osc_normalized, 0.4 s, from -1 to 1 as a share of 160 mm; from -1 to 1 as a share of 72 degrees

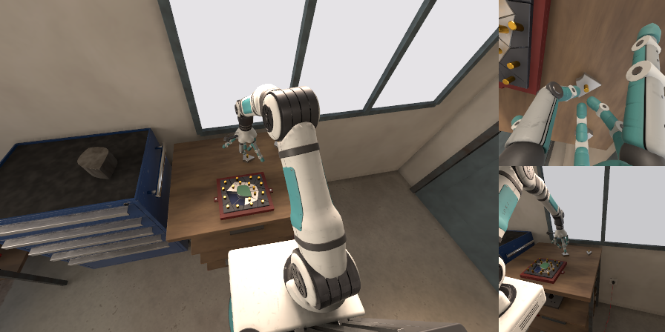R 671 90 98, 0 0 -100, 83 -56 0, 18, tips 0 -18 147, 108 -35 133, 10 13 146, -10 13 146, -107 -35 134. Base. Camera 17 176 804, 61 -10 -79, -16 -99 0

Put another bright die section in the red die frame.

[0.073, -0.060, -0.127, 0.000, 0.004, -0.032, 0.70, 0.000, 0.000, 0.000, -0.004, 0.001, 0.006, 0.000, 0.000, 0.000, 0.000, 0.000, 0.000, 0.000, 0.000, 0.000, 0.000, 0.000, 0.000]
